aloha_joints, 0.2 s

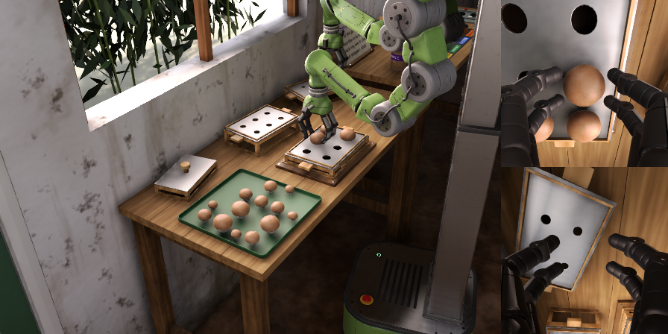R joints 30 -23 81 47 131 133 -64, 428 -398 131, 0 1 -100, -97 26 0, 54, tips 18 -35 146, 18 35 146, -18 34 146, -18 -35 146. L joints -31 -23 44 88 124 142 -40, 364 26 72, 0 0 -100, 96 -27 0, 49, tips 18 33 147, 18 -33 146, -18 -32 146, -18 33 147. Torso joints 745. Base. Camera -37 1559 960, 33 -78 -54, -93 -36 -5
[-0.545, -0.393, 0.775, 1.538, 2.169, 2.481, -0.698, 0.39, 0.018, 0.033, 0.147, 0.018, -0.033, 0.146, -0.018, -0.032, 0.146, -0.018, 0.033, 0.147, 0.524, -0.395, 1.412, 0.816, 2.287, 2.325, -1.120, 0.43, 0.018, -0.035, 0.146, 0.018, 0.035, 0.146, -0.018, 0.034, 0.146, -0.018, -0.035, 0.146, 0.745, 0.000, 0.000, 0.000]

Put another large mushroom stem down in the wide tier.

[-0.469, -0.450, 0.903, 1.515, 2.085, 2.588, -0.849, 0.40, 0.018, 0.033, 0.147, 0.018, -0.033, 0.146, -0.018, -0.032, 0.146, -0.018, 0.033, 0.147, 0.524, -0.395, 1.413, 0.816, 2.287, 2.325, -1.119, 0.43, 0.018, -0.034, 0.146, 0.018, 0.034, 0.146, -0.018, 0.035, 0.146, -0.018, -0.034, 0.146, 0.745, 0.000, 0.000, 0.000]
